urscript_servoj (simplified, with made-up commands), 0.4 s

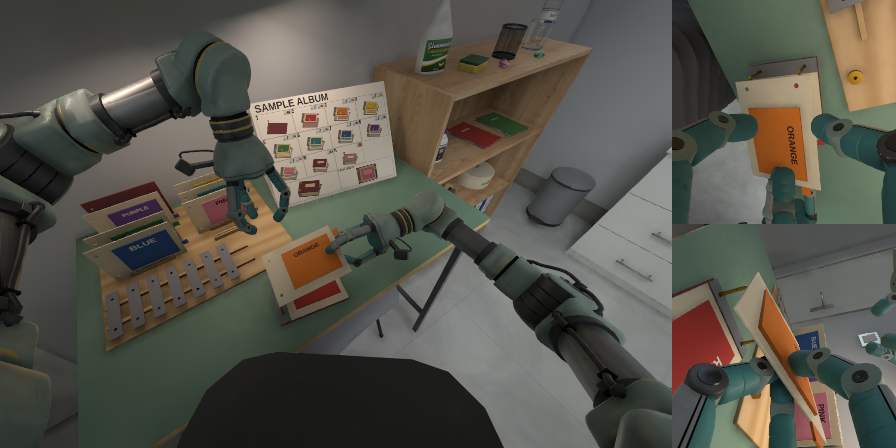R joints 52 25 -59 76 -72 89 114, 450 30 107, -42 90 -14, 60 39 70, 0, tips 0 -7 145, 9 6 146, -6 2 145. L joints 93 38 -77 101 -117 130 66, 443 163 210, -23 -12 -97, 66 71 -24, 44, tips 0 31 147, 26 -15 147, -26 -15 147. Torso joints 404. Base. Camera 107 4 559, 68 4 -73, 5 -100 0
right: servoj([0.9030, 0.4288, -1.0233, 1.3299, -1.2575, 1.5552, 1.9919])
right: rq_move(254)
right: set_thumb([0.000, -0.007, 0.145])
right: set_index([0.009, 0.006, 0.146])
right: set_middle([-0.006, 0.002, 0.145])
left: servoj([1.6170, 0.6639, -1.3378, 1.7628, -2.0432, 2.2711, 1.1603])
left: rq_move(176)
left: set_thumb([0.000, 0.031, 0.147])
left: set_index([0.026, -0.015, 0.147])
left: set_middle([-0.026, -0.015, 0.147])
set_torso([0.404])
set_base([0.000, 0.000, 0.0000])

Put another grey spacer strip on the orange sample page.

right: servoj([0.9321, 0.4420, -1.0757, 1.2900, -1.2510, 1.5931, 2.1800])
right: rq_move(222)
right: set_thumb([0.000, 0.011, 0.133])
right: set_index([-0.017, -0.009, 0.126])
right: set_middle([0.019, -0.011, 0.126])
left: servoj([1.3956, 0.7883, -1.3034, 1.7666, -2.2071, 2.1912, 1.7071])
left: rq_move(174)
left: set_index([0.026, -0.015, 0.146])
set_base([0.000, 0.000, -0.0002])
